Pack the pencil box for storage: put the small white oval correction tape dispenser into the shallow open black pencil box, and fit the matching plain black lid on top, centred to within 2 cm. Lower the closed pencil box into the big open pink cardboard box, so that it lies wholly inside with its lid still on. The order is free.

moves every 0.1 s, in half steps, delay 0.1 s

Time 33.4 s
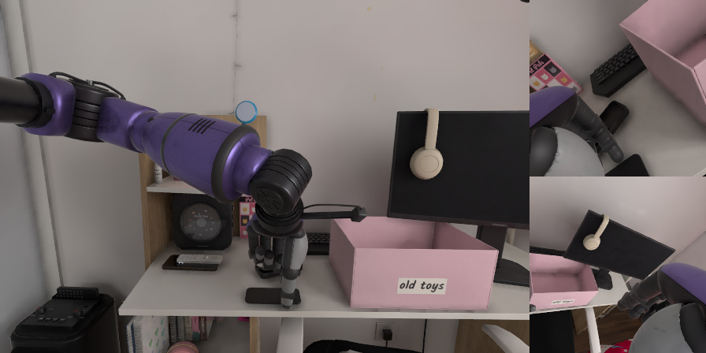C510 R545464300500600500571500570168t526481716i537682718m507683719r478684713l451681680e596417184 L510596394500600501499501400028t526456717i527379719m511424629r483430615l463432605e395491392

hold
Lt500497500i499504500
Lt500502500i499500500
Lt500496499i500505499m500500499r500499499l500499498
Lt500494499i500507498m500500496r500499496l500499496
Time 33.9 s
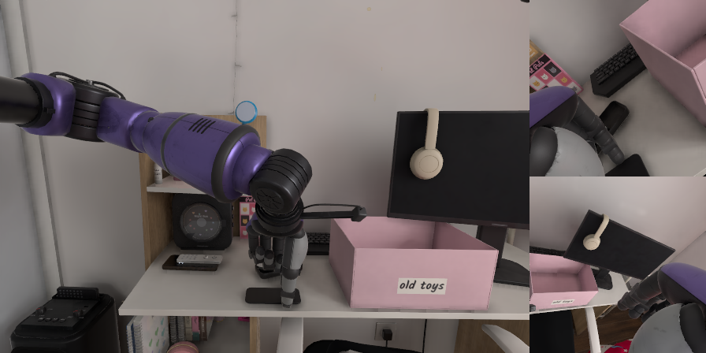C510 R545464300500600500571500570168t526481716i537682718m507683719r478684713l451681680e596417184 L510596394500600501499501400024t526454717i527382719m511424629r483430615l463432604e395491392

Li501508498m500500495r500500495l501499496
Lt500494499m500500495r500500495l501499496
Li500504499m500500495r499499496l501499496
Lt500496499i500504499m500499496r499499496
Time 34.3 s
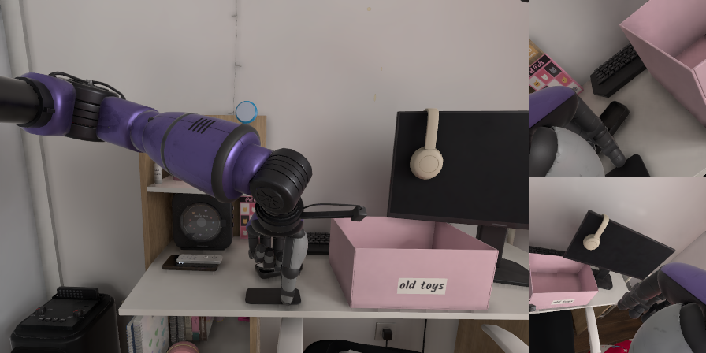C510 R545464300500600500571500570168t526481716i537682718m507683719r478684713l451681680e596417184 L510596394500600501499501400014t526447716i528388718m511424623r483429609l463430599e395491392

Lt500495499i500505499m500499496r499499497l500500498
L497498499t501495499i501506499r500499497l500500498
L497494499t501494499i501507499m500500498
L499486498t501493498i501507498m500500498r500499498l501499498
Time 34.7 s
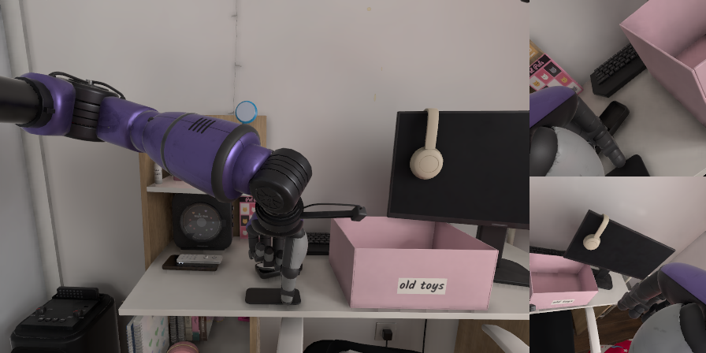C510 R545464300500600500571500570168t526481716i537682718m507683719r478684713l451681680e596417184 L510596394500600501499501400015t527447716i528389718m511423619r483428606l462430596e395491392

L499478498t501492498i501508498m500500498r500499498
L499468498t501491498i501509498m500500498l501499498
L501460502t501490498m500500498r500499498e518484497
L510454513500496500500t501489497i501510497m500500498
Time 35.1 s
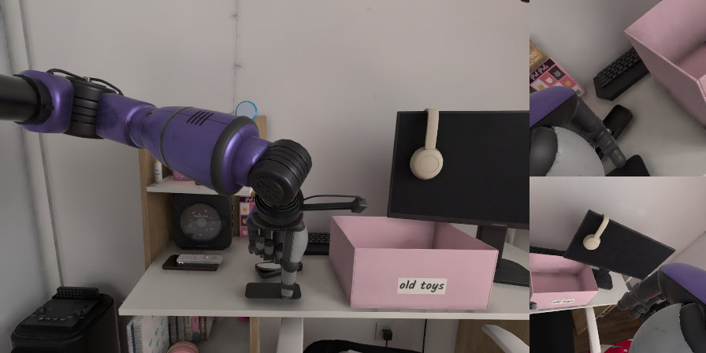C510 R545464300500600500571500570168t526481716i537682718m507683719r478684713l451681680e596417184 L510590395500600501499501400014t527447716i528389718m511423617r483428604l462428594e394488392

L518456529498490501500t501488497i501511497m500499498r499499498l500500499
L532470554499482503500t501487496i501512496m500499498r499499498l500500498
L541486576501474502500t501486496i501513496m500499498e574506486
L533498588500468500500t501485496i502514496m500500498r500499498e571512484
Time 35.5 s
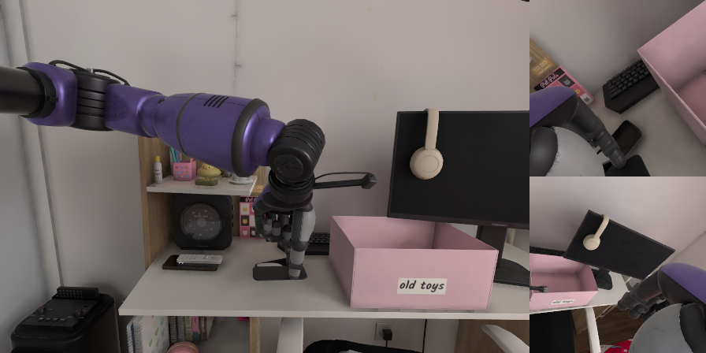C510 R545464300500600500572500570168t526481716i537682718m507683719r478684713l451681680e596417184 L516584405499600500512500401015t527447716i527389718m512422614r482427602l462428592e402485391

L518498594504468499500i502515496l501499499e563516486
L497502585506472498500t501484495i502516495m500500498r500499498l501499499e543520489
L485504571506478498500t501483495l501499499e529520493
L485502553507484497500t501482495i502517495m500499498r499499498l500500499e521518494
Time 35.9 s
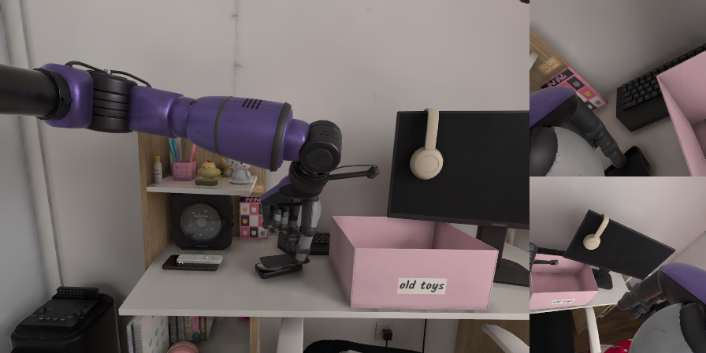C510 R545464300500600500571500570168t526481716i537682718m507683719r478684713l451681680e596417184 L518585424498600498533499406015t527447716i527389718m512422612r483426600l462427591e409486389

L489502537507488497500e521516494
L492500518
L495500504504498499500
Lt502482495m500500499r500499498l501499499
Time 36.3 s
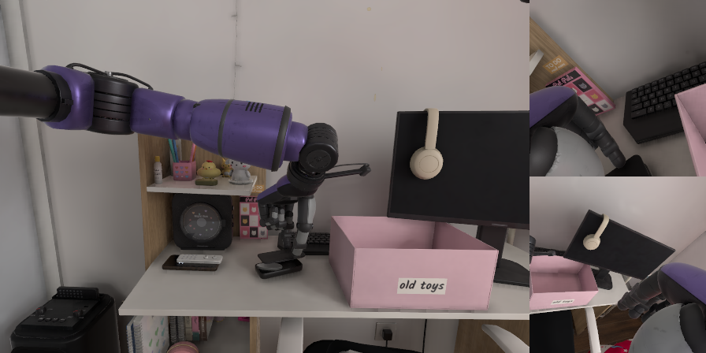C510 R545464300500600500571500570168t526481716i537682718m507683719r478684713l451681680e596417184 L516585429499600499538500408015t526447716i527389718m512421611r482426599l461427590e409487389

hold
L499500498503500501500
L499512498
L499524498502502499500
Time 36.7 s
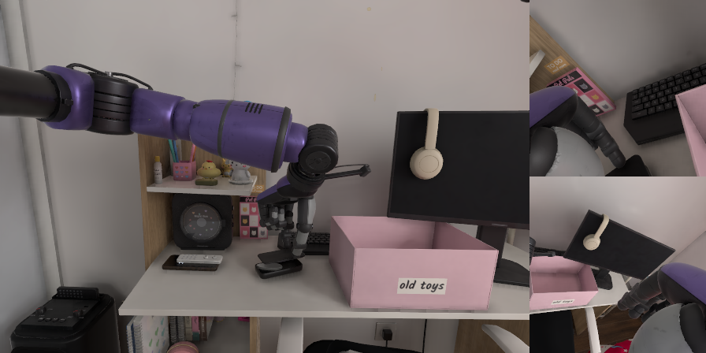C510 R545464300500600500571500570168t526481716i537682718m507683719r478684713l451681680e596417184 L516586429499600501538501408015t527447716i527389718m512421610r482425598l461426589e409488389

L499526498
L497518499502502499500
L499506496
L499500496
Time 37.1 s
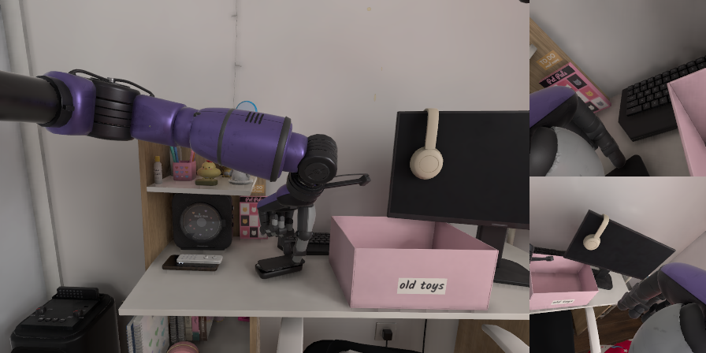C510 R545464300500600500571500570168t526481716i537682718m507683719r478684713l451681680e596417184 L516591429499600502537502407015t527447716i527389718m512421610r482425598l461426589e409490389

hold
hold
L497496499r500499500
L497492499t501491497i501509497m499501503r500501503l501501503
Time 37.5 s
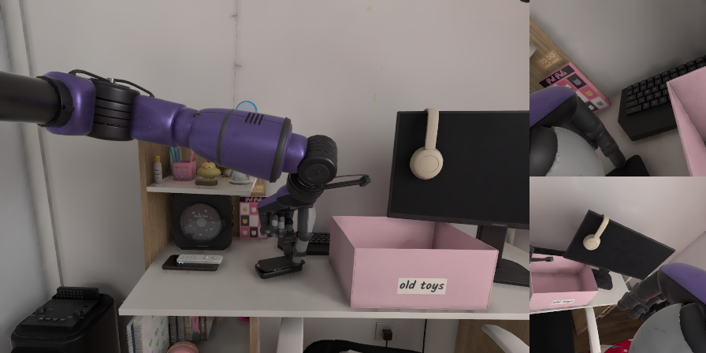C510 R545464300500600500571500570168t526481716i537682718m507683719r478684713l451681680e596417184 L516591429499600502537502407015t527447716i527389718m512421610r482425598l461426589e409490389

Lt500508500i500492500m499501508r500502506l502503509
Lt500519501i499481501m500505514r500504513l501503509
L499508498500498500500t500522502i499479502m500502515r500502508
L497516499t500515501i499487501l500501503
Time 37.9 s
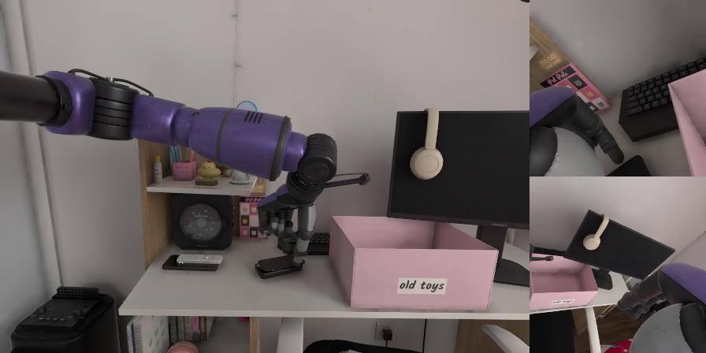C510 R545464300500600500571500570168t526481716i537682718m507683719r478684713l451681680e596417184 L516591429499600502537502407037t527463717i526372719m511426624r483429609l462430598e409490389

L497520499t500505500m499498506r500500504l500500503
L497518499
L499516498l501500503e527516491
L499514498m500500501r500501503e527514491
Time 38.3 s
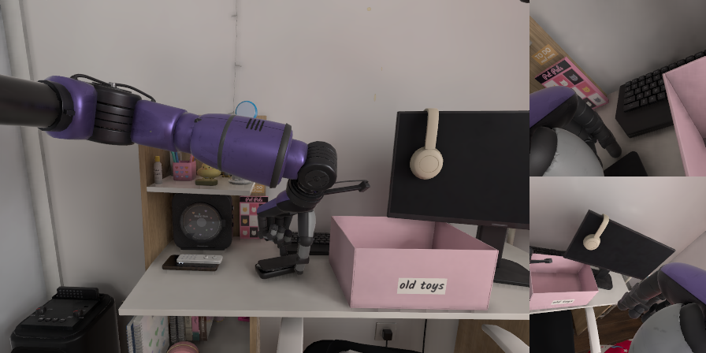C510 R545464300500600500571500570168t526481716i537682718m507683719r478684713l451681680e596417184 L516596429499600501538502407045t527468717i526368719m510424629r483429613l462430602e410492389

L499506498i500501500l501501502
hold
Ll501501501
Ll501501501
Lt500494501i500504500
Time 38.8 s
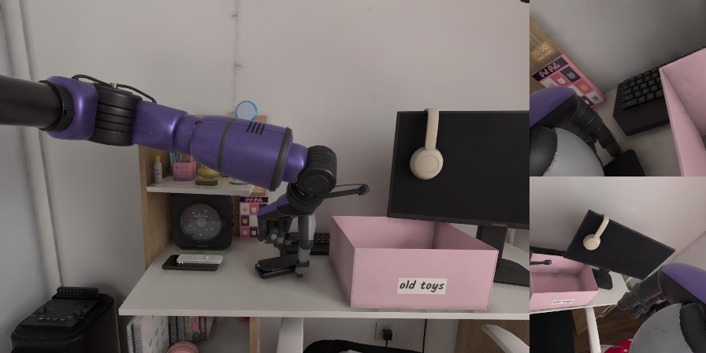C510 R545464300500600500571500570168t526481716i537682718m507683719r478684713l451681680e596417184 L516597429499600502538502407045t526468717i526368719m511424630r483430615l463431604e410493389

Li500505500
Lt500494500i500505500
Lt500493500i500505500
Lt500493500i500505500
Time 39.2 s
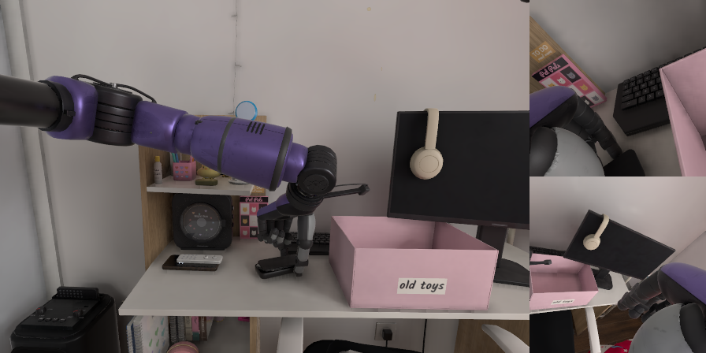C510 R545464300500600500571500570168t526481716i537682718m507683719r478684713l451681680e596417184 L516597429499600502538502407036t527461718i527373720m511424630r483430615l463432604e410493389

Lt500494500i500505500
Lt500497500i500501500
Lt500490498i500509498m500500498r500499498l500500498
Lt501482496i501518496m500501494r500500495l501500495
Lt501476494i502523495r500500495
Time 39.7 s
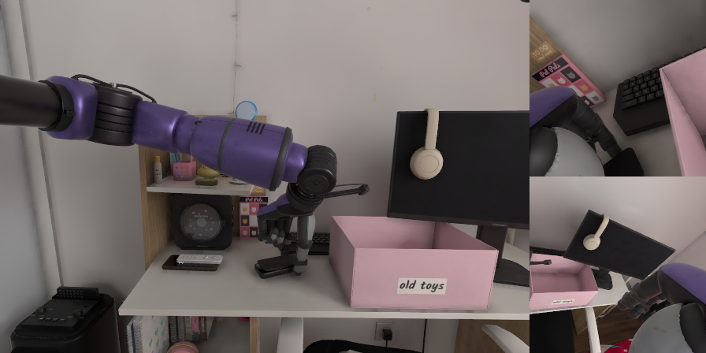C510 R545464300500600500571500570168t526481716i537682718m507683719r478684713l451681680e596417184 L516597429499600502538502407030t526457718i527376719m511424627r483430613l463432602e410493389

Lt502477494m500500494r500500495l501499496
Lt502477494i503523495m500500494r500499495l501499496
Lt502477495m500500494r500499495l501499496
L499498498m500500495r500499495l501499496
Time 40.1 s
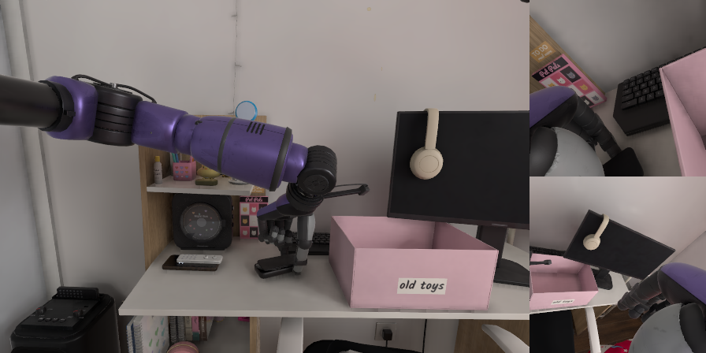C510 R545464300500600500571500570168t526481716i537682718m507683719r478684713l451681680e596417184 L516597429499600502538502407029t526455717i527376719m511425619r483429607l463430596e410493389

Lm500500495r499499495l500499496
L499496496m501500495r499499495l500499496
L501488493m501499495r499499495l500499496
L508478488
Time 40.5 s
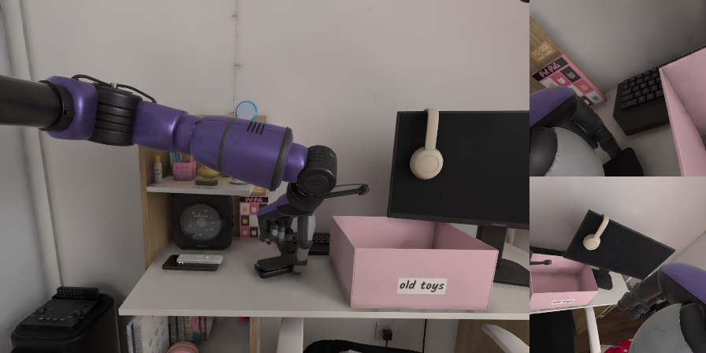C510 R545464300500600500571500570168t526481716i537682718m507683719r478684713l451681680e596417184 L516596429499600502538502407029t526456718i527376719m512424613r483429601l462429591e410492389

L515460479m500498498r500498498l500498498
L519444473m499497498r500497498
L517422474500502500500e535472490
L515406479500504500500m500499499r499497499e531462492
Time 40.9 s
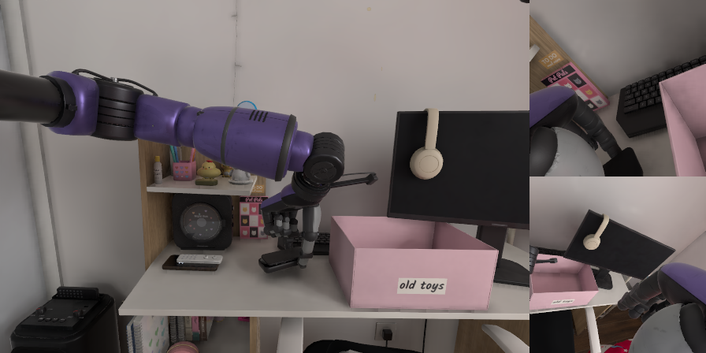C510 R545464300500600500571500570168t526481716i537682718m507683719r478684713l451681680e596417184 L520585424500600502537502407031t526456718i527376719m511421610r483426598l462427589e412488388

L511394485498506501500e523460493
L509396486497506503500e520464492
L521398487499508503500e532460487
L537406485499508503500e553466481
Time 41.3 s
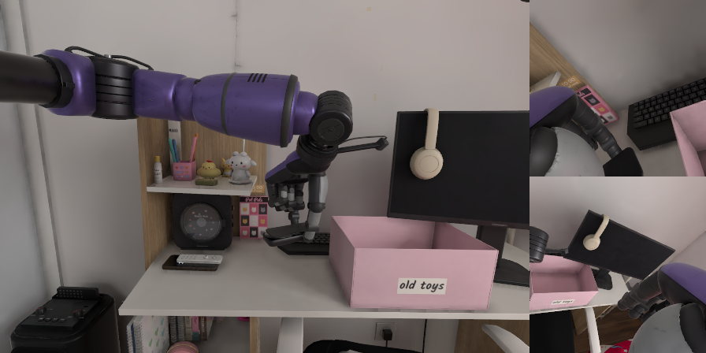C510 R544464300500600500571500570168t526481716i537682718m507683719r478684713l451681680e596417184 L524564421500600502533502406031t526456718i527376719m511421609r482425598l462427589e412477388

L562424484499508503500e575476472
L581446481498508501500e592488465
L596468481500508500500e608500457
L598486482502508499500e612510451
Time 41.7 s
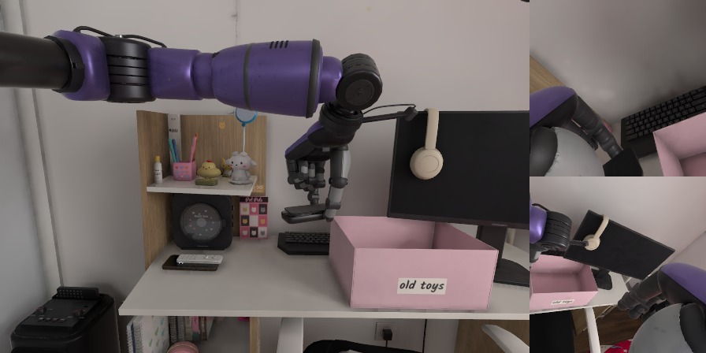C510 R545464300500600500572500570168t526481716i537682718m507683719r478684713l451681680e596417184 L540551418499600500527500404031t526456718i527376719m511421609r482425598l462427589e426471382

L600502481504510499500e610520447
L601502483507508495500e606522442
L598510480507508495500e604528437
L599508484508508493500e598524433
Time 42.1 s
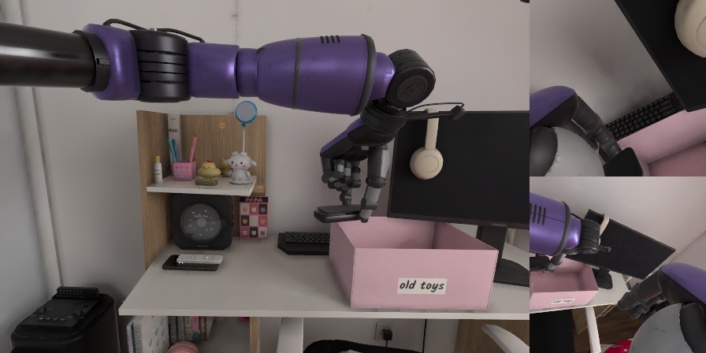C510 R545464300500600500572500570168t526481716i537682718m507683719r478684713l451681680e596416184 L562552415496600498522499402031t526456718i527376719m511421609r482425598l462427589e448472371

L591508485508508493500
L577508487508506493500
L558506490508504493500
L540502493508504493500
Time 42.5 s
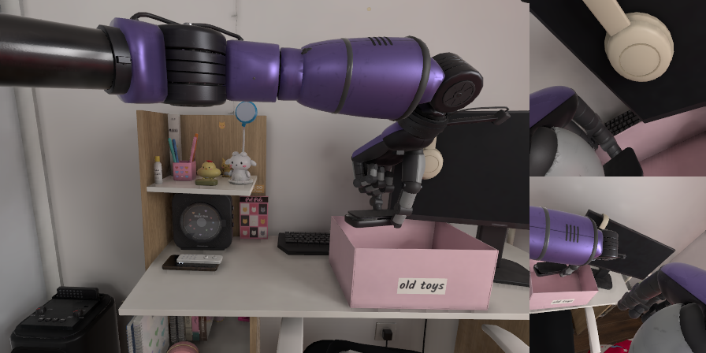C510 R545464300500600500572500570168t526481716i537682718m507683719r478684713l451681680e596416184 L580554412496600498518499402031t526456718i527376719m511421609r482425598l462427589e465475357

L519498494
hold
hold
hold
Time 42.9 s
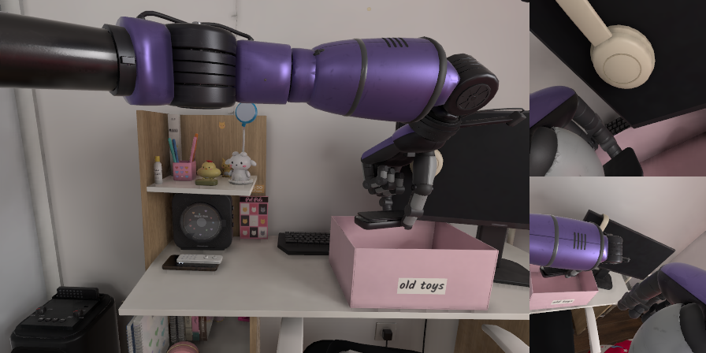C510 R545464300500600500571500570168t526481716i537682718m507683719r478684713l451681680e596416184 L583554412499600502517502401031t526456718i527376719m511421609r482425598l462427589e465476357

hold
hold
L499498496
L500498496
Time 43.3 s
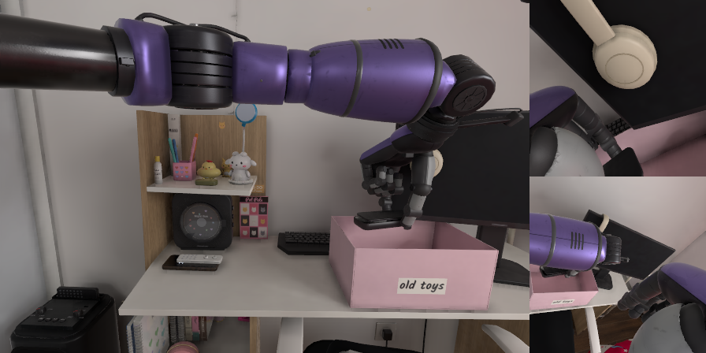C510 R545464300500600500571500570168t526481716i537682718m507683719r478684713l451681680e596416184 L583555412500600502517502401031t526456718i527376719m511421609r482425598l462427589e465476357

hold
hold
hold
hold
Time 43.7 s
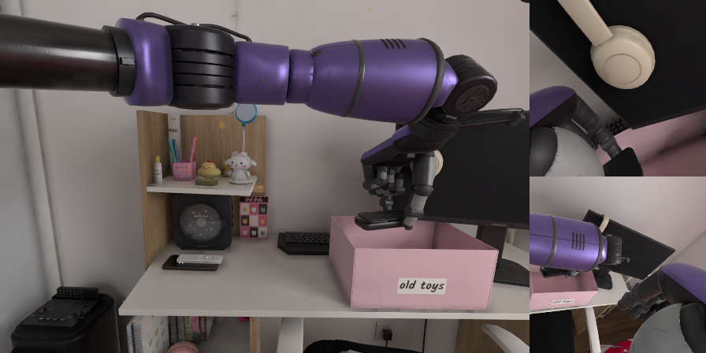C510 R545464300500600500571500570168t526481716i537682718m507683719r478684713l451681680e596416184 L583555412499600502517502401031t526456718i527376719m511421609r482425598l462427589e465476357

L495520498
L495548498
L497576497
L497586499e529560471
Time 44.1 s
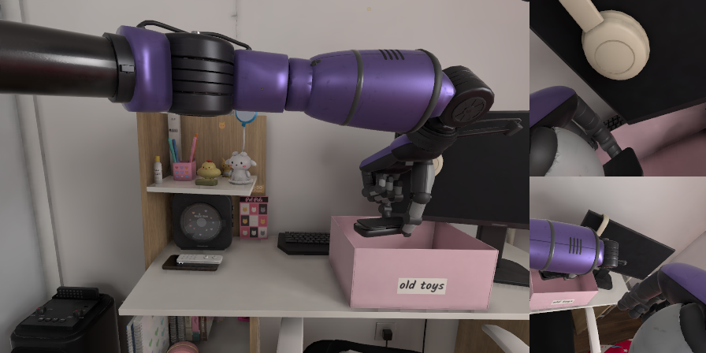C510 R545464300500600500571500570168t526481716i537682718m507683719r478684713l451681680e596416184 L583564412499600501517501401031t526456718i527376719m511421609r482425598l462427589e465481357

L497588497e527560470
L495584498e529562469
L495580498
L495576498499500498500
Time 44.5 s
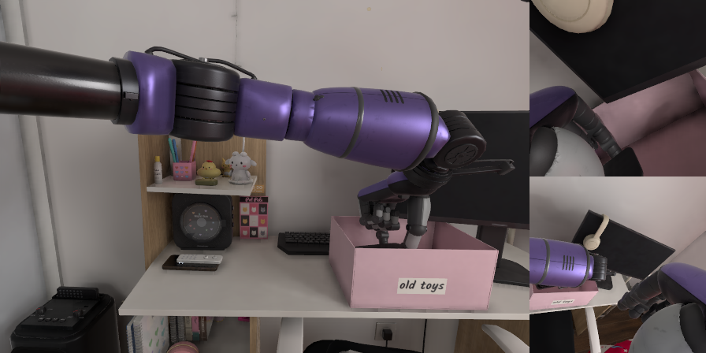C510 R544464300500600500571500570168t526481716i537682718m507683719r478684713l451681680e596417184 L583583412499600501517501401031t526456718i527376719m511421609r482425598l462427589e467491356

L496562500
L495546498
L496528495
L497514497
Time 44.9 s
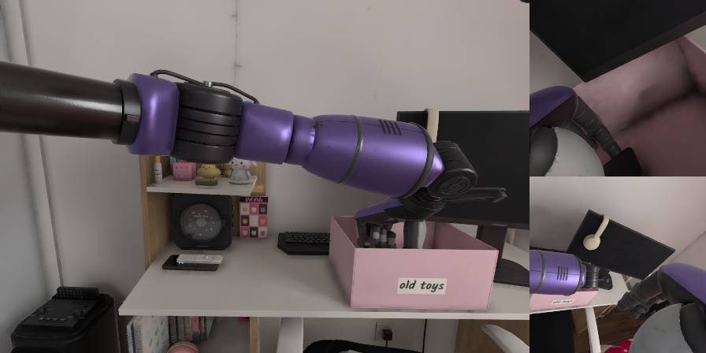C510 R545464300500600500571500570168t526481716i537682718m507683719r478684713l451681680e596417184 L582595412499600500517500401031t526456718i527376719m511421609r482425598l462427589e467498355

L497504497
L497500497
hold
hold
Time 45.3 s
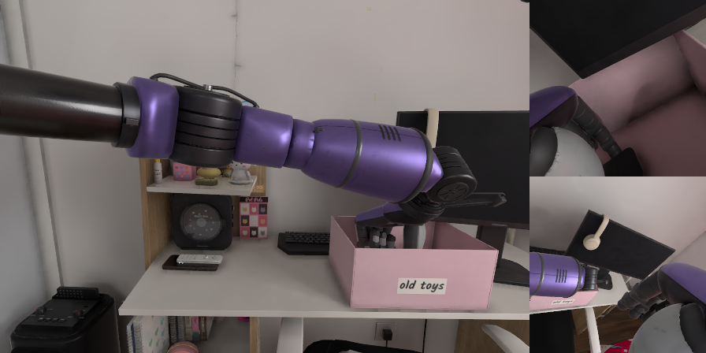C510 R545464300500600500571500570168t526481716i537682718m507683719r478684713l451681680e596417184 L582596412500600501517501401031t526456718i527376719m511421609r482425598l462427589e467498355

Lt502483496i502517496
Lt500494499i500506499l501500500
Lt500501500i500499500l500500501
Lt500502500i500498500l500500501
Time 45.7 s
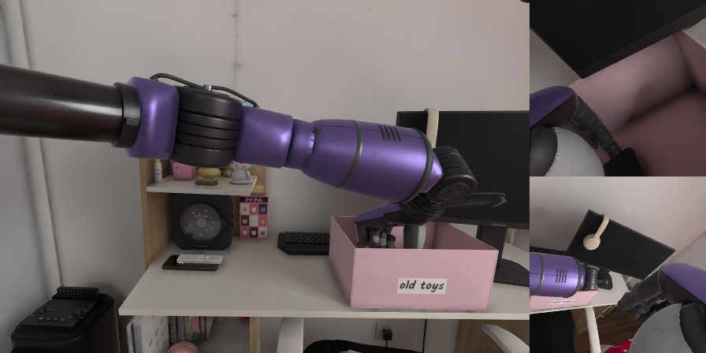C510 R545464300500600500571500570168t526481716i537682718m507683719r478684713l451681680e596417184 L583596412500600501517501401032t526457718i526375719m511421609r482425598l461427589e467498355

Lt500503500i500497500l501500500
Lt500504500i500496500l501500500
L497498497t500510500i500494500m500502509r501504505l502503504
Lt500510500i500497500m500501510r500502505l500502505
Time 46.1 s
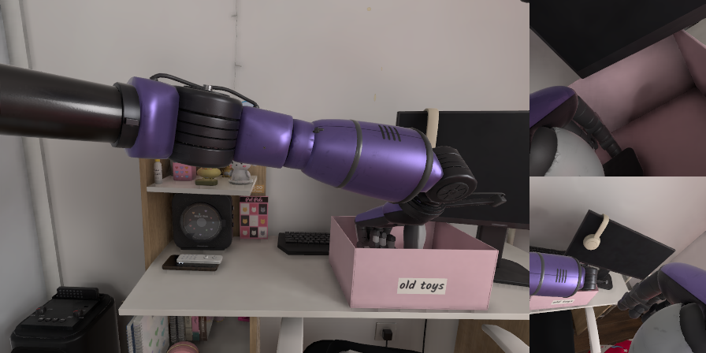C510 R545464300500600500571500570168t526481716i537682718m507683719r478684713l451681680e596417184 L583596412500600501517501401040t526462718i526370719m512422611r482426599l461428590e467498355

Lt500509500i500501500m500501510r500503512l501503509
Li500502500m499500510r500502509l500501505
L497494497m499501509r500500506
L497480497t500500499m500501508r500500504l501500503
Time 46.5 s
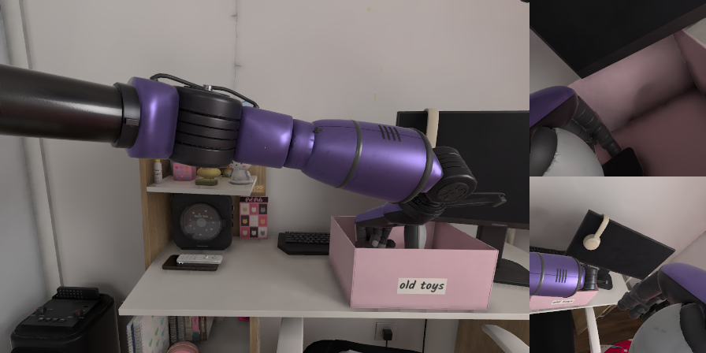C510 R545464300500600500571500570168t526481716i537682718m507683719r478684713l451681680e596417184 L583596412500600501517501401047t526470718i526370719m511423626r483429611l461430598e467498355

L497460497t500497500m500500503r500500504
L497438497t500496500m500500502l501500503e525482475
L497424497r500501502l501500503e525472475
L498404501e523468476
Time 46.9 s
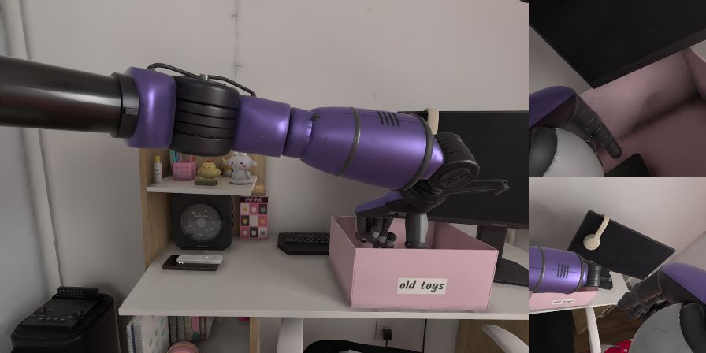C510 R545464300500600500571500570168t526481716i537682718m507683719r478684713l451681680e596416184 L583585412500600502517502401044t526467718i526370719m511424630r483429615l462431602e465491357

L496394500l501501502e523464476
L493390499
L488390496
L482392499
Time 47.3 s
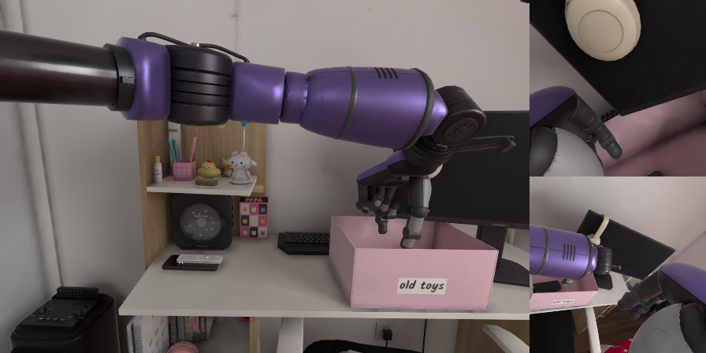C510 R545464300500600500571500570168t526481716i537682718m507683719r478684713l451681680e596417184 L581562412501600502517502401043t526467718i526370719m511424630r483430615l463431604e463479359

L478396500e511464485
L478414500e512466482
L484434498
L490464497
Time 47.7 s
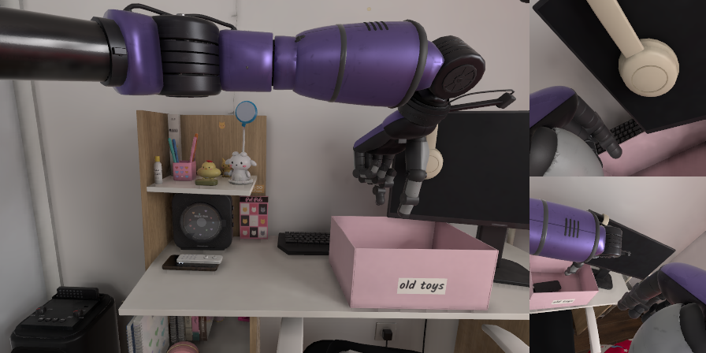C510 R545464300500600500571500570168t526481716i537682718m507683719r478684713l451681680e596416184 L578543412501600502517502401043t526466718i526370719m511424630r483430615l463431604e458469362

L497490497
L499502498
hold
hold
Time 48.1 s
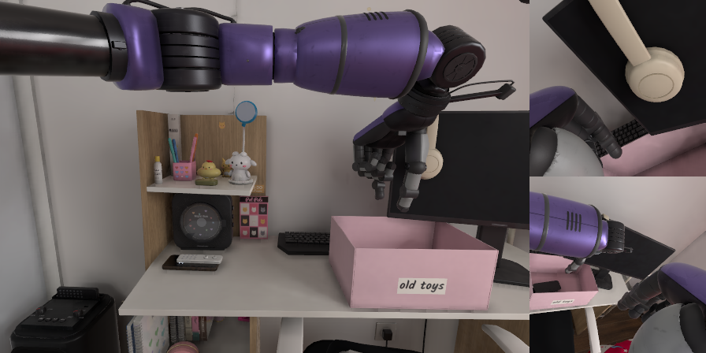C510 R545464300500600500571500570168t526481716i537682718m507683719r478684713l451681680e596417184 L578543412500600501517501401043t526466718i526370719m511424630r483430615l463431604e459469361

hold
L495496498
hold
hold
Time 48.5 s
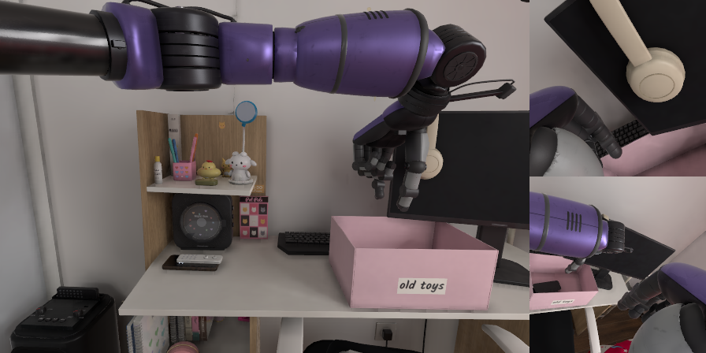C510 R545464300500600500571500570168t526481716i537682718m507683719r478684713l451681680e596416184 L577542412500600501517501401043t526466718i526370719m511424630r483430615l463431604e459468362

hold
hold
hold
hold
